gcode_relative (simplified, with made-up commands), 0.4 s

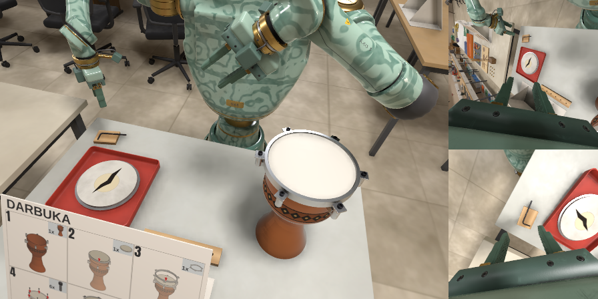R 254 -433 166, 1 1 -100, 70 72 1, 60. L 399 -10 423, 0 -71 -71, -1 71 -71, 40. Base. Camera 895 109 732, -68 -12 -72, -23 97 5

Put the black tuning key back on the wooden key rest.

M2
